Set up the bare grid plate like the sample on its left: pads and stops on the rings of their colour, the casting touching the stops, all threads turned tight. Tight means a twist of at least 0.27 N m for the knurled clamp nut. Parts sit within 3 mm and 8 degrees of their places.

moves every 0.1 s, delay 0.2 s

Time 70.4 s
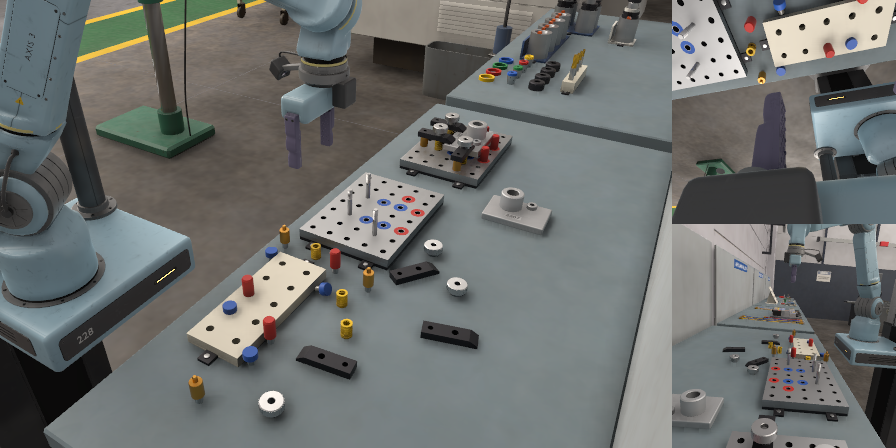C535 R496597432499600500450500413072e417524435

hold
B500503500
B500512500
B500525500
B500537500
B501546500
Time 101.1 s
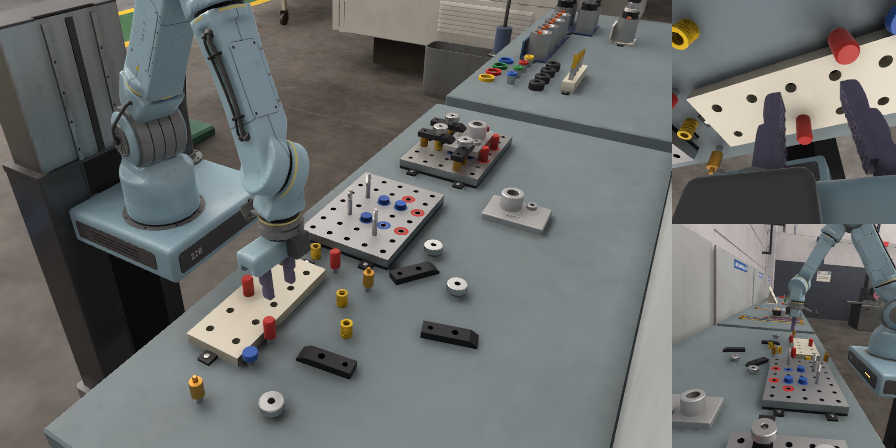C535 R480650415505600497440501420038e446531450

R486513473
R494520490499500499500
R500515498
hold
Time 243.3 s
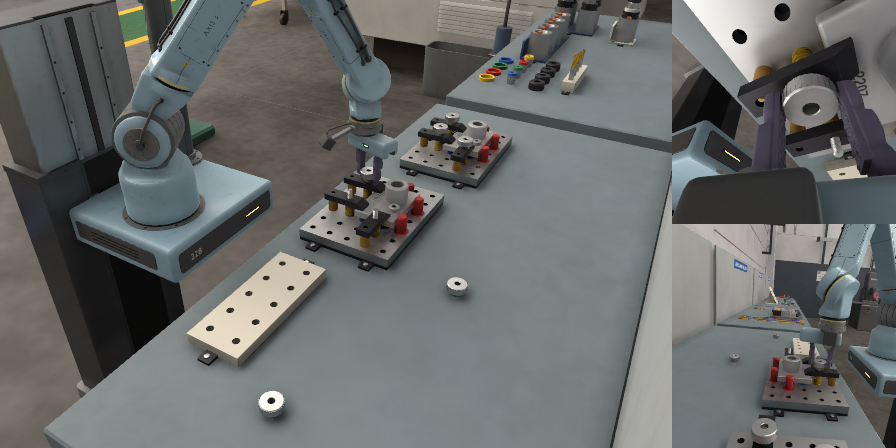C535 R513652513499600499564500423035e469535495

R512500500501555499500
R512500498501555499500
R511500496500556499500
R510500494500556499500
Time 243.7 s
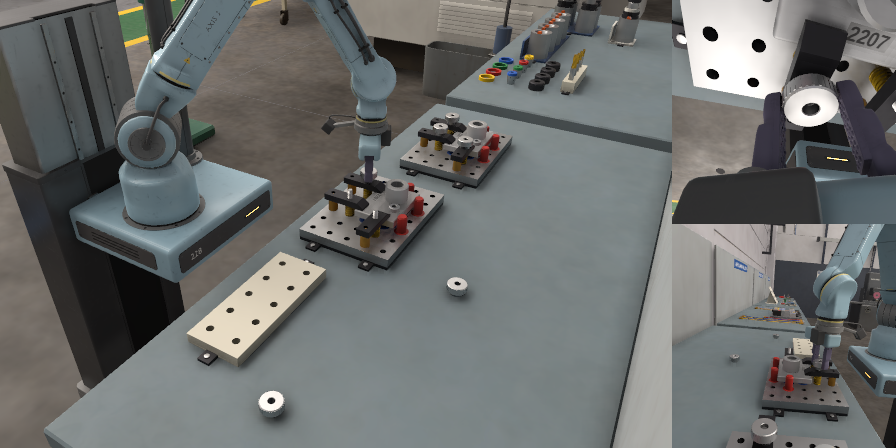C535 R517652514499600500484499401035e469536503

R508500493500555499500
R507500492500556499500e499504520
R505500491500556499500e499504520
R502500490500556499500e498504519
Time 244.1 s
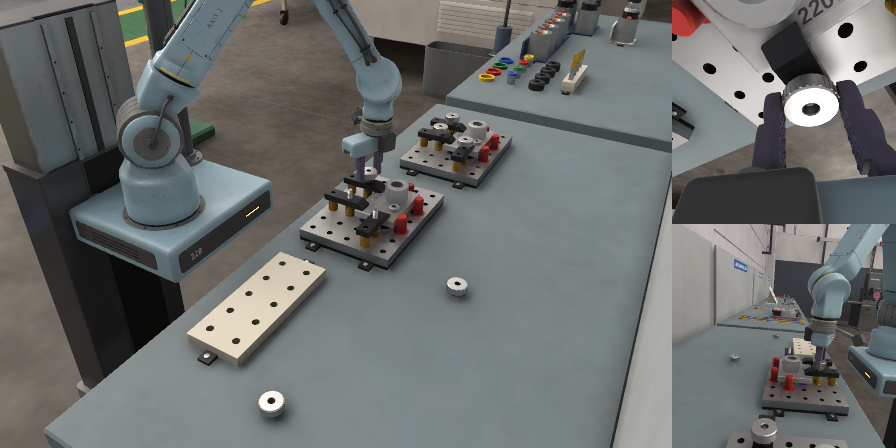C535 R520652512499600500415499447035e469537511

R500500491500556499500
R498500491500555499500
R496500492500555499500
R494500494500556500500
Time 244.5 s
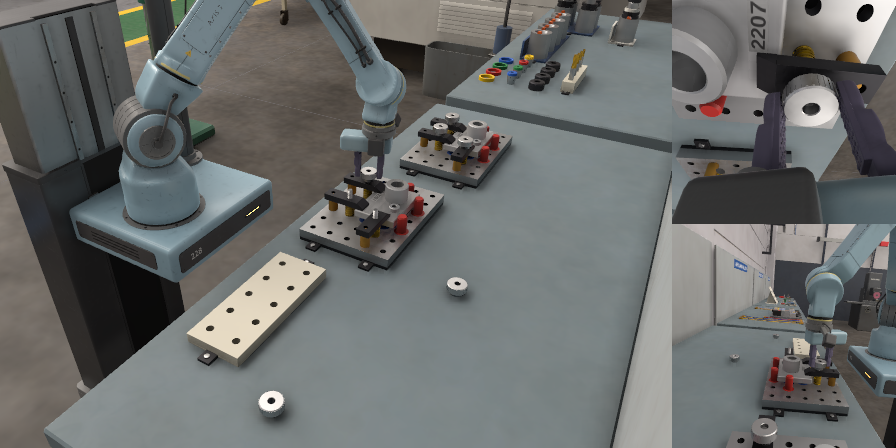C535 R520652508499600500405499530035e468539519

R493500495500556500500
R492500497500556500500
R492500499501556500500
R493500501501550500500
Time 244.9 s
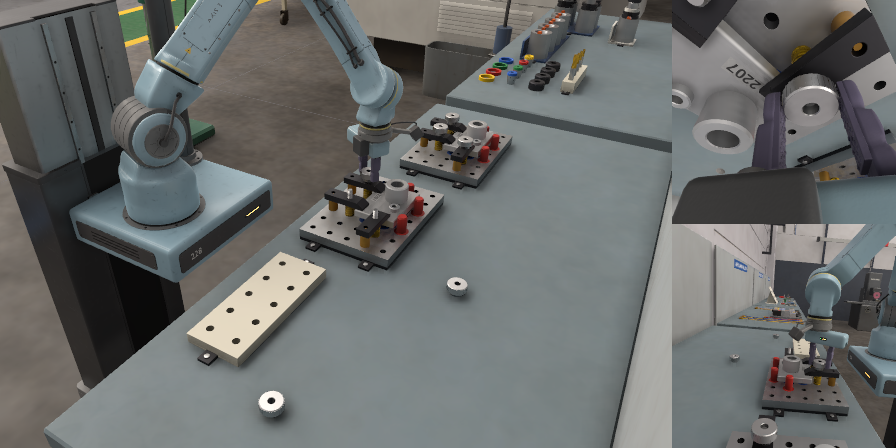C535 R518652505500600500459500591035e466542528

R494500502501538500500
R497500502501524500500
R499500502501511500500
hold
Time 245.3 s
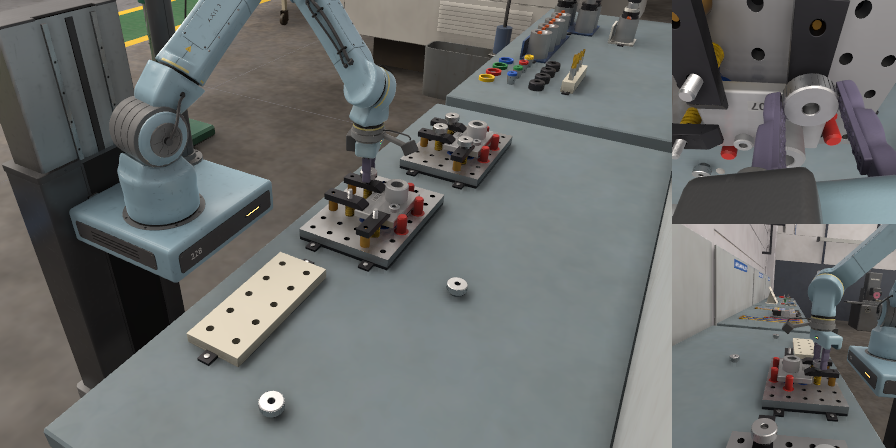C535 R515652505500600500530500595035e464547539

R500500501
hold
R500500501501499500513
hold
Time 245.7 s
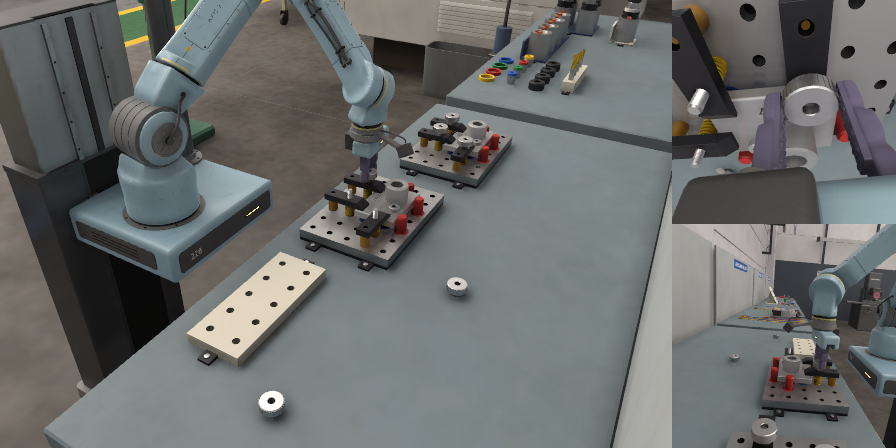C535 R514652505500600500540500592035e464548540

hold
hold
R501500499500493500500
R503500495500482500500
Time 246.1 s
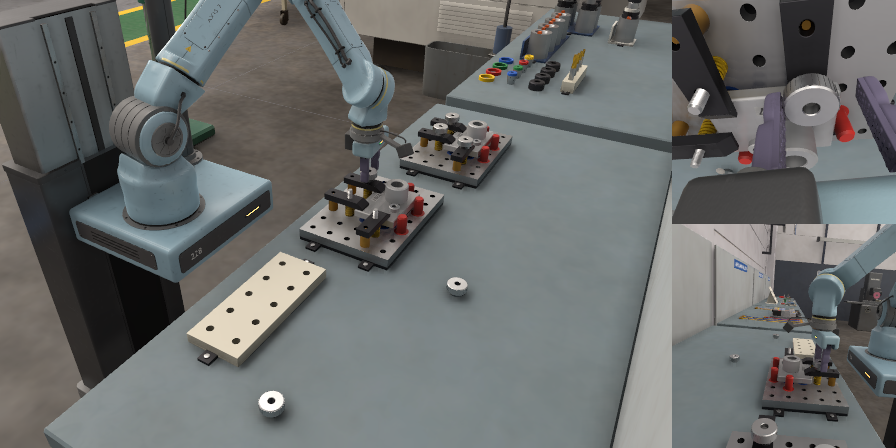C535 R514652505500600500540500592048e464547540

R506500494500468500500
R509500496500454500500
R510500500500446500500
R511500503500444499500
